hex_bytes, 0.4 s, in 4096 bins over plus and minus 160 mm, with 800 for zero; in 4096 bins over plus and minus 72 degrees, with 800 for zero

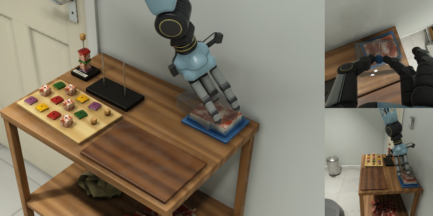R 128 858 1216, 35 92 17, 46 -1 -89, 19, tips 0 -22 176, 30 95 176, 0 20 178, -30 95 176. Camera 967, 0 60 80, 100 -1 0

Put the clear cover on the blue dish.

8E28948608828016DBF92800800800800800800800800800800800800
